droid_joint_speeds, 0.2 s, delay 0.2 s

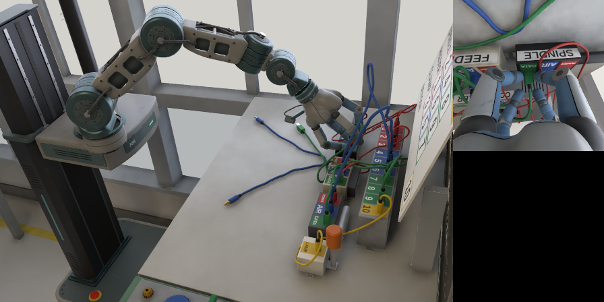R joints 45 -68 45 76 10 18 -29, 790 80 933, 65 9 -75, 52 68 53, 34, tips 0 -28 158, 27 0 158, 0 25 158, -26 0 157. Torso joints 578. Base. Camera 938 -900 1634, -37 72 -59, 92 38 -12

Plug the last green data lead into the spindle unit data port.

[0.00, -0.10, -0.29, 0.14, 0.11, 0.26, 0.19, 0.79, 0.000, 0.006, -0.003, -0.006, 0.000, -0.001, 0.000, 0.000, 0.000, 0.000, 0.000, 0.000, 0.000, 0.000, 0.000, 0.00]
